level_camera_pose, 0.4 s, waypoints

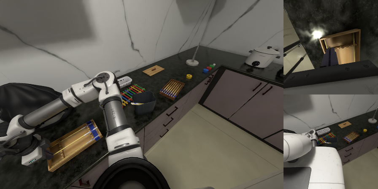R -446 531 133, 1 100 0, -65 0 76, 3. Base. Head -14 43. Camera 1478, 0 68 73, 100 0 0
R388633283501600500435500576003 B500500500 E500500

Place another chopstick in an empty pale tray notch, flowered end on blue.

R387635283500600500435500576000
